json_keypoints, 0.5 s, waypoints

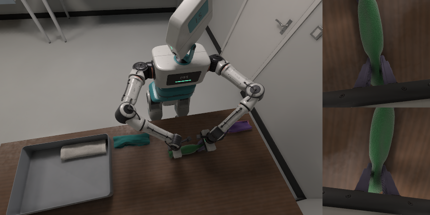R 478 -86 821, 0 14 -99, 100 -1 0, 25. L 479 82 821, 0 -14 -99, -100 1 0, 23. Base. Camera 725 -307 1888, -49 16 -86, 21 98 6
{"right": {"points": [478.1, -103.8, 939.4, 455.6, -86.2, 820.7, 500.7, -86.7, 820.6]}, "left": {"points": [478.9, 97.9, 939.4, 457.3, 81.9, 820.5, 500.5, 81.4, 820.5]}, "base": [0.0, 0.0, 0.000]}

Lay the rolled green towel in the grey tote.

{"right": {"points": [477.8, -103.6, 974.3, 457.6, -86.4, 855.5, 498.2, -86.8, 855.5]}, "left": {"points": [479.3, 98.0, 973.5, 458.6, 82.0, 854.6, 500.0, 81.6, 854.7]}}
